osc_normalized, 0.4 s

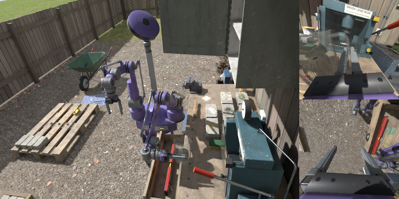R 380 -177 493, 0 0 -100, 0 100 0, 80. L 577 308 318, 1 100 0, 95 -1 31, 9. Camera 1463 419 1304, -81 -25 -52, -22 97 -13

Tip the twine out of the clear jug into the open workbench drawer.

[0.000, -0.001, 0.000, 0.000, 0.000, 0.000, -1.00, 0.039, -0.420, -0.001, -0.014, -0.466, -0.034, 1.00]
